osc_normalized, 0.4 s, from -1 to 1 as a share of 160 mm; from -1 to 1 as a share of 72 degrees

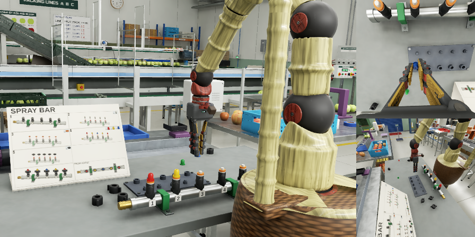R 507 21 977, 1 -1 -100, 1 100 -1, 15. Base. Camera -601 763 1337, 85 -50 -18, -50 -87 4

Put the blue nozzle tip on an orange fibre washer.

[-0.474, 0.298, 0.159, 0.000, 0.000, 0.000, 1.00, 0.000, 0.000, 0.000]
